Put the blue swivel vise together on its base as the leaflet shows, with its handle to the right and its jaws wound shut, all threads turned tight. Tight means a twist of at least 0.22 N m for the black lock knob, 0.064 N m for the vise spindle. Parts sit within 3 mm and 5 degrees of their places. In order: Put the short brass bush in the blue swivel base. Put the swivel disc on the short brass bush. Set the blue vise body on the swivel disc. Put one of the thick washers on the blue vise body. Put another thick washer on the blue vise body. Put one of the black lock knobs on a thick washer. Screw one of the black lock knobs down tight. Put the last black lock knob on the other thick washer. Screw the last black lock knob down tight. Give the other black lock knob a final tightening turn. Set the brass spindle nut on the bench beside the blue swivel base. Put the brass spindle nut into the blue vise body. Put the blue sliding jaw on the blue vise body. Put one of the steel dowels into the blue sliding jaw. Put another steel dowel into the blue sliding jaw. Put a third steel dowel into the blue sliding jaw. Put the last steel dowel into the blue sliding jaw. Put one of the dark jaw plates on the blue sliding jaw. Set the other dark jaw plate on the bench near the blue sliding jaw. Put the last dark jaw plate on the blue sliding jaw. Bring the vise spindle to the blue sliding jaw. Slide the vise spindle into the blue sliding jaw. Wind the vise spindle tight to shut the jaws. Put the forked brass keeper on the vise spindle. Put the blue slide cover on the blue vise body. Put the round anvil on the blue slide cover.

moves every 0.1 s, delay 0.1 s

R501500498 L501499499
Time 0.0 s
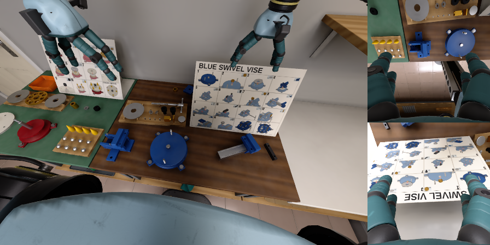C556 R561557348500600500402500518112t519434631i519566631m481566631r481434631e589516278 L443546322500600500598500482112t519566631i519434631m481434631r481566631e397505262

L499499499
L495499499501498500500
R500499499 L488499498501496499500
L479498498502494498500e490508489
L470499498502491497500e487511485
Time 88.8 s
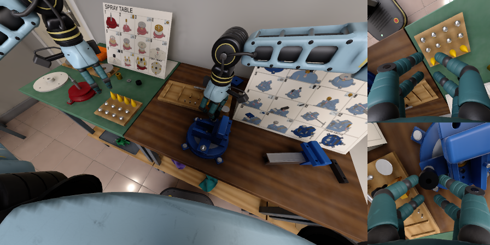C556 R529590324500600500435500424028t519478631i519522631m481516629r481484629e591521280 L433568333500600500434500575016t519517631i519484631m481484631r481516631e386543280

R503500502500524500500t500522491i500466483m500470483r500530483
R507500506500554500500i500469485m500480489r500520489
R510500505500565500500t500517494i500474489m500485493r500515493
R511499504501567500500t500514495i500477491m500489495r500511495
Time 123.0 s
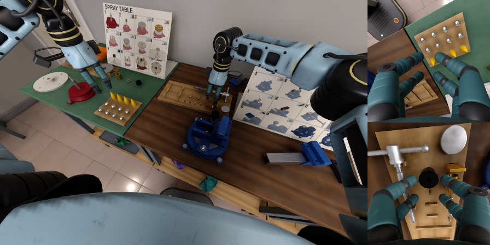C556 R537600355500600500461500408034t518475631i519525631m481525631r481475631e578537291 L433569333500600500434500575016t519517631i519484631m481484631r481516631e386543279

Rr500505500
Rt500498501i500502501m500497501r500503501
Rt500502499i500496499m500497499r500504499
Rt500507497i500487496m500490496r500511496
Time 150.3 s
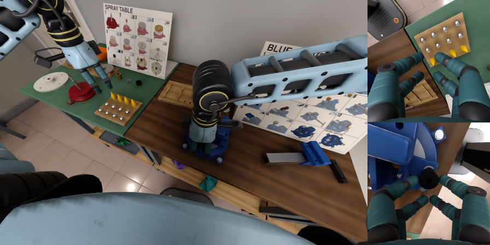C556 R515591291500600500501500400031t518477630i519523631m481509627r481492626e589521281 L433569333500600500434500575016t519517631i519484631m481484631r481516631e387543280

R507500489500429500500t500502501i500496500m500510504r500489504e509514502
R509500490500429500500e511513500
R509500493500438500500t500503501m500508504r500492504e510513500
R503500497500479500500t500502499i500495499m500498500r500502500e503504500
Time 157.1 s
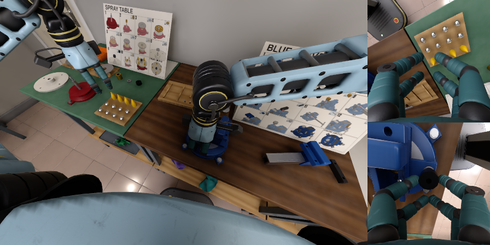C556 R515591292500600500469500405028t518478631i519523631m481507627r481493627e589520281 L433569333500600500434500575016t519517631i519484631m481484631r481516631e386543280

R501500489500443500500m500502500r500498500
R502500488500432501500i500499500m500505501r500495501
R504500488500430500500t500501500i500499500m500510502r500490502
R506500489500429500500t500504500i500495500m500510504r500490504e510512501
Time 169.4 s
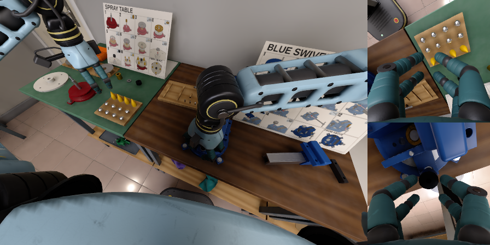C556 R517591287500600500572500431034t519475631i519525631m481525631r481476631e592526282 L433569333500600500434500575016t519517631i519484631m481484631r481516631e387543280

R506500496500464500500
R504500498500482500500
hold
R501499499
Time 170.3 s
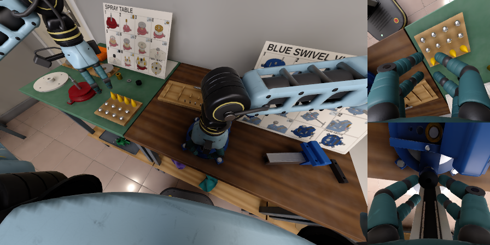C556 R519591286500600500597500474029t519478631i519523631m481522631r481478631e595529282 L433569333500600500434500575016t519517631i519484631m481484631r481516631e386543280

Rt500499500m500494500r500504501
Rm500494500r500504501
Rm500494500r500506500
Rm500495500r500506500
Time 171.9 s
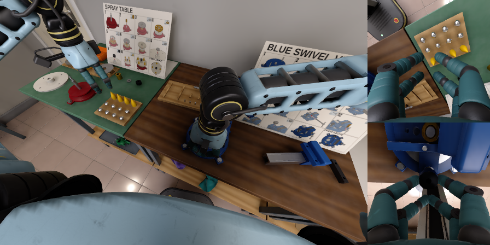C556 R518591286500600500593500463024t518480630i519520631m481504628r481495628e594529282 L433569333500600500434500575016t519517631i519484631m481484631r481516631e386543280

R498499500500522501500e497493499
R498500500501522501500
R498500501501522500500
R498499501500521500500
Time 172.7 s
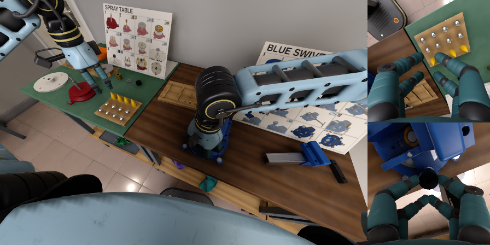C556 R516591287500600500568500427024t518480630i519520631m481504628r481495628e592526282 L433569333500600500434500575016t519517631i519484631m481484631r481516631e386543279

R499500499500507501500
R499500500500514501500
R498500501500518500500
R499500501501519500500
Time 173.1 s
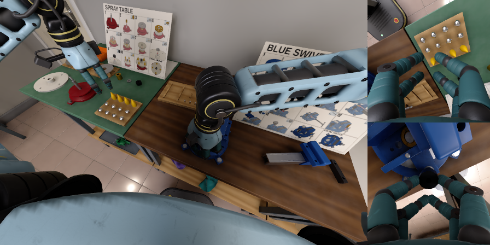C556 R516591288500600500560500420023t518480630i519520631m481504628r481495628e592526282 L433569333500600500434500575016t519517631i519484631m481484631r481516631e386543280

R499499502501520500500
R500499502500520500500
R500499502500520500500
R500500502500519500500
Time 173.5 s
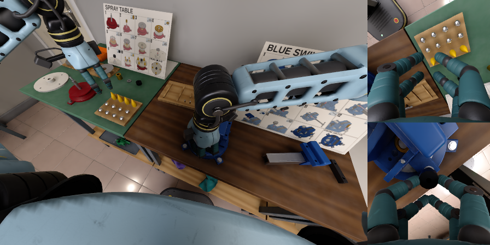C556 R515591289500600500539500408023t518481630i519520631m481504628r481495628e591524282 L433569333500600500434500575016t519517631i519484631m481484631r481516631e386543280

R500500502500519500500t501525489
R500499502500520500500
R500499502501520500500
R500499502501519500500
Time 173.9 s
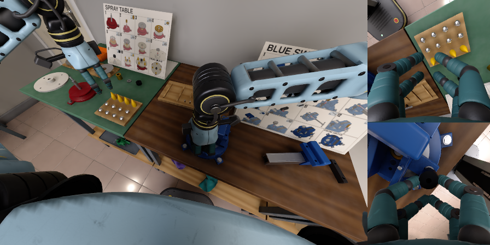C556 R515591290500600500520500402023t518481630i519520631m481504628r481495628e590523282 L433569333500600500434500575016t519517631i519484631m481484631r481516631e386543280

R500500501501513500500
hold
hold
R501499499500501501500
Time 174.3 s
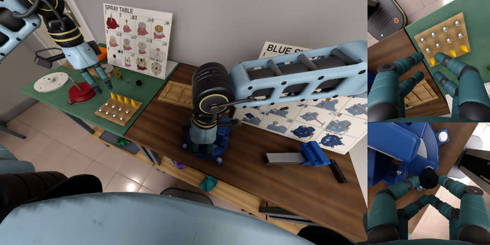C556 R515591291500600500503500400023t518481630i519520631m481504628r481495628e589522282 L433569333500600500434500575016t519517631i519484631m481484631r481516631e386543280

hold
Ri499460476
R501500499500502500500i499460475
R501500500500507500500i499460475
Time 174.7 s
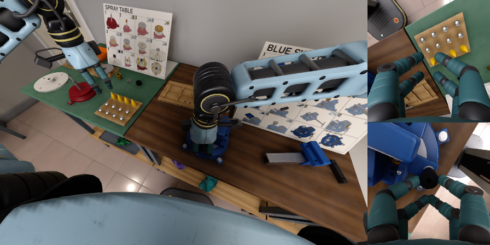C556 R515591291500600500503500400023t518481630i519520631m481504628r481495628e590522282 L433569333500600500434500575016t519517631i519484631m481484631r481516631e386543280

R501500501500512500500i499460475
R501500501500516500500i499460475e498494498
R501500502500518500500i499460475
R501499502500518500500i498460475
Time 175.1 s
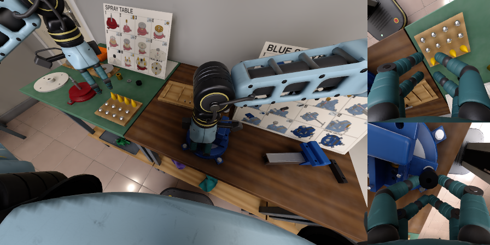C556 R515591291500600500489500401023t518480630i519520631m481504628r481495628e590522282 L433569333500600500434500575016t519517631i519484631m481484631r481516631e386543280

R501499501500517500500i498460475
R501500501501512500500i498460475
Ri498460475
R501500499500499500500i498460475
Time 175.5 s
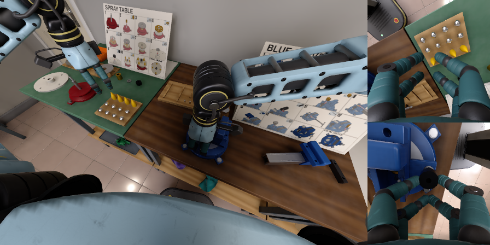C556 R515591292500600500472500404023t518480630i519520631m481504628r481495628e589520281 L433569333500600500434500575016t519517631i519484631m481484631r481516631e386543280

Ri498460475
Ri498460475
Ri498460475
Ri498460475
R500499499t501519493i498468484m500477485r500523486
Rt500507498i499488496m500492496r500508496
Rt500499500i500501500m500501500r500499500
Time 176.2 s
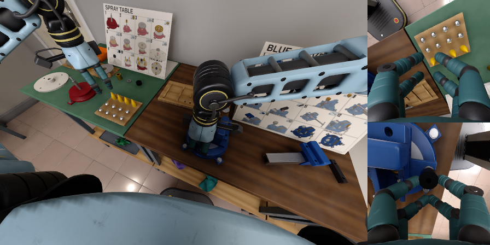C556 R515591292500600500474500403024t518480630i519520631m481504628r481494628e589520281 L433569333500600500434500575016t519517631i519484631m481484631r481516631e386543280

Rt500497500i500503500m500503500r500497500
Rt500495500i500505500m500505500r500495500
Rt501492500i500506499m500516501r500486501
Rt501494501i500505500m500516502r500485502
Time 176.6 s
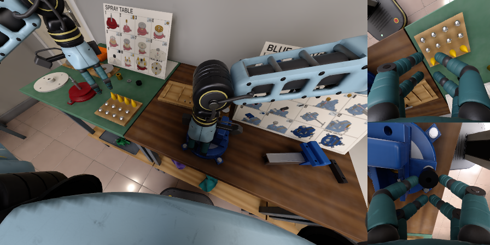C556 R515591292500600500474500404032t517476630i519524631m481508629r481490629e589520281 L433569333500600500434500575016t519517631i519484631m481484631r481516631e387543280

Rt501500501i500501500m500514502r500487502
R501498499i500499500m500508501
R501490499r500496501
R502480501
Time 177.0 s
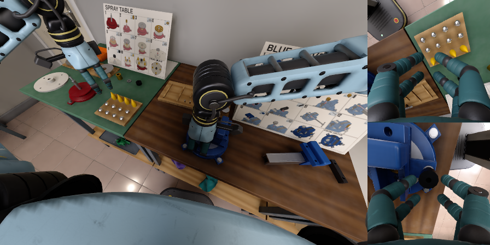C556 R515591292500600500473500404037t519474631i519527631m481524631r481477631e589520281 L433569333500600500434500575016t519517631i519484631m481484631r481516631e386543280

R507471512500501500500
R512468525500502500500t500499500m500502500r500498500
R519476539500503500500
R523488549500503500500
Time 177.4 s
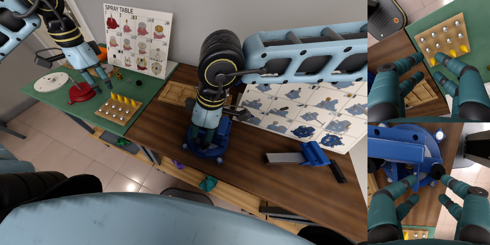C556 R518581298500600500472500404036t519474631i519526631m481525631r481475631e591518279 L433569333500600500434500575016t519517631i519484631m481484631r481516631e387543280

R525498554500503500500
R524503552501504500500
R519509541
R513516527
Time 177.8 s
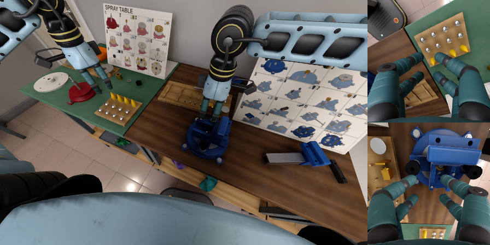C556 R526580317499600499468499405036t519474631i519526631m481526631r481474631e593522280 L433569333500600500434500575016t519517631i519484631m481484631r481516631e386543279

R507521514
R503523505
R502522500501501500500
R501519498
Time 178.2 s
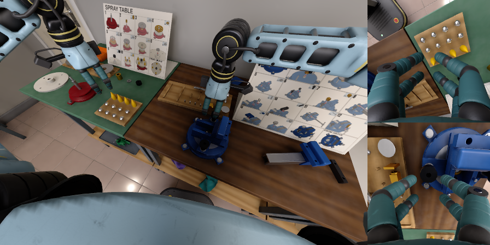C556 R528587323500600500467499406036t519474631i519526631m481526631r481474631e593525282 L433569333500600500434500575016t519517631i519484631m481484631r481516631e386543279

R501512498
hold
hold
hold
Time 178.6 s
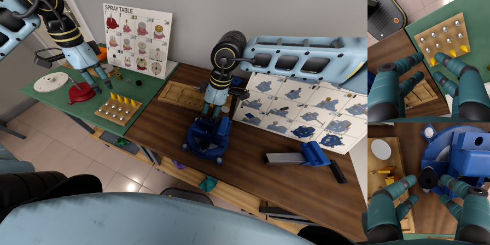C556 R528591322500600500466500406036t519474631i519526631m481526631r481474631e593527282 L433569333500600500434500575016t519517631i519484631m481484631r481516631e386543279

Rt500506500i500495500m500496500r500505500
hold
Rm500496500r500505500
Rt500500499i500496500m500496500r500505500
Ri500496500m500496500r500505500
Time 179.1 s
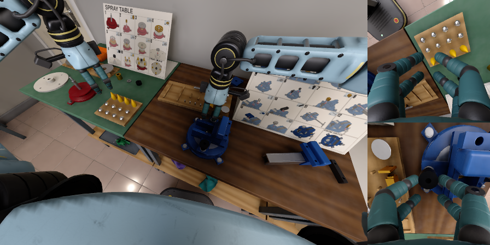C556 R528591322500600500466500406028t519478632i519522631m481523631r481478631e593527282 L433569333500600500434500575016t519517631i519484631m481484631r481516631e386543279

Ri500501500m500496500r500505500
Ri500501500m500496500r500505500
Rt500499500m500496500r500505500
Rm500496500r500505500
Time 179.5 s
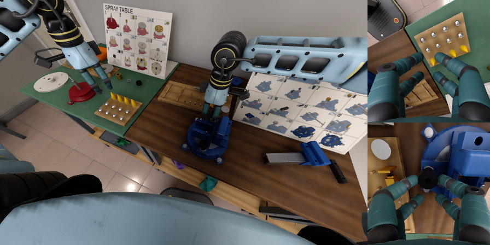C556 R528591322500600500466500406029t519477631i519522631m481518631r481484631e593527282 L433569333500600500434500575016t519517631i519484631m481484631r481516631e386543280

Rm500496500r500505500
Rm500496500r500504500
Rm500496500
Ri500499500m500501500r500501500
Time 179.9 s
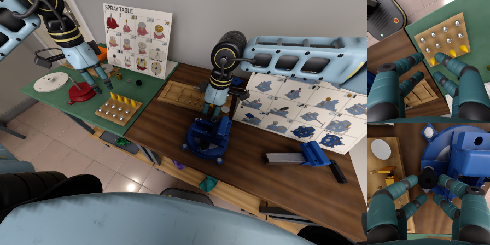C556 R528591322500600500466500406030t519476631i519522631m481514631r481489631e593527282 L433569333500600500434500575016t519517631i519484631m481484631r481516631e386543280

Rt500510497i500484494m500487494r500515493
Rt500504500i500495500m500497500r500501500
Rt500499501i500499500m500499501
Rt500509497i500484494m500489495r500511494
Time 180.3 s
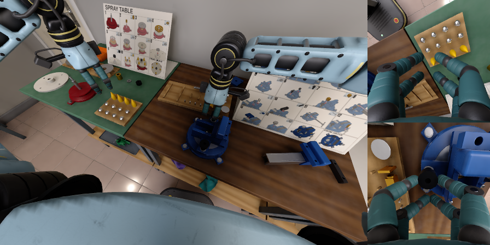C556 R528591322500600500466500406027t519478630i519520631m481509629r481494629e593527282 L433569333500600500434500575016t519517631i519484631m481484631r481516631e386543280

Rt500520492i500469485m500475485r500526483
Rt500526488i500461477m500468477r500533475
Rm500470478r500530477
Rt500525489m500470478r500530477
Ri500462477r500530477
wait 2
R501499500500507500500
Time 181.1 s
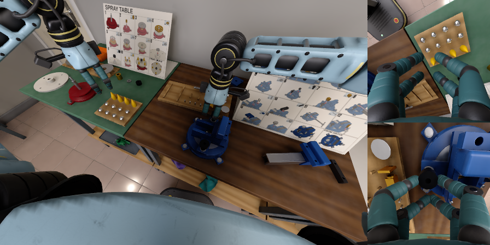C556 R528591322499600500467500406023t518480630i519519630m481507629r481497628e593527282 L433569333500600500434500575016t519517631i519484631m481484631r481516631e386543279

R502500502500515499500
R502500503500521499500e496494500
R503499503500522500500
R503499502501522500500
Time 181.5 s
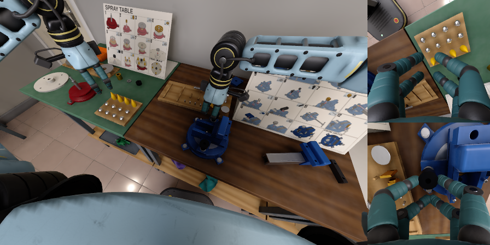C556 R528591323500600500453500412023t518480630i519519631m481507629r481497628e592527282 L433569333500600500434500575016t519517631i519484631m481484631r481516631e386543280

R503499502501522500500
R503499502501522500500
R503499502500521500500
R503499501500515500500
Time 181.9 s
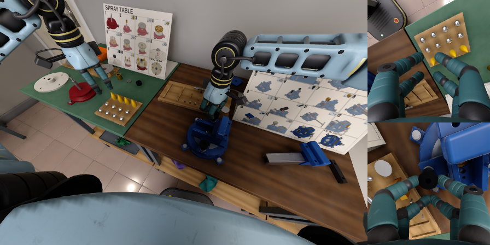C556 R529592324500600500431500428023t518480630i519519631m481507629r481497628e592525282 L433569333500600500434500575016t519517631i519484631m481484631r481516631e386543280

hold
hold
hold
R502499500500507500500
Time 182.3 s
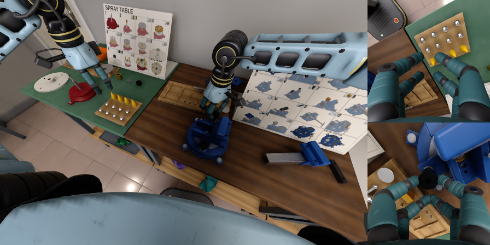C556 R530592325500600500422500437023t518480630i519519631m481507629r481497628e592525282 L433569333500600500434500575016t519517631i519484631m481484631r481516631e386543280

R503499501500514500500
R504499501500519500500
R504499501500520500500
R504499501500520499500
